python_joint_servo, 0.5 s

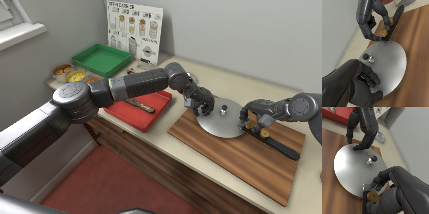R joints 109 78 -101 95 103 -53 -19, 518 -412 869, 0 -1 -100, 86 52 0, 32, tips 15 23 124, 24 69 125, 6 70 125, -10 40 66, -21 39 60. L joints 96 -15 -88 47 92 -53 -9, 554 -240 852, 0 0 -100, -37 93 0, 14, tips 15 -32 124, 21 -61 125, 4 -61 125, -12 -62 122, -28 -64 109. Torso joints 191. Base. Camera 118 -206 1368, 64 20 -75, 23 -97 -7
right.servo_j([1.896, 1.367, -1.767, 1.653, 1.791, -0.922, -0.329])
right.gripper.move(0.032)
right.move_thumb(0.015, 0.023, 0.124)
right.move_index(0.024, 0.069, 0.125)
right.move_middle(0.006, 0.070, 0.125)
right.move_ring(-0.010, 0.040, 0.066)
right.move_little(-0.021, 0.039, 0.060)
left.servo_j([1.678, -0.255, -1.543, 0.815, 1.604, -0.928, -0.156])
left.gripper.move(0.014)
left.move_thumb(0.015, -0.032, 0.124)
left.move_index(0.021, -0.061, 0.125)
left.move_middle(0.004, -0.061, 0.125)
left.move_ring(-0.012, -0.062, 0.122)
left.move_little(-0.028, -0.064, 0.109)
torso.move(0.191)
base.move(0.000, 0.000, 0.000)

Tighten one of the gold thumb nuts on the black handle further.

right.servo_j([1.903, 1.391, -1.770, 1.700, 1.703, -0.909, -0.179])
right.gripper.move(0.019)
right.move_thumb(0.015, 0.029, 0.124)
right.move_index(0.024, 0.061, 0.125)
right.move_middle(0.006, 0.062, 0.125)
left.servo_j([1.676, -0.258, -1.546, 0.811, 1.604, -0.929, -0.157])
left.gripper.move(0.016)
left.move_index(0.021, -0.064, 0.126)
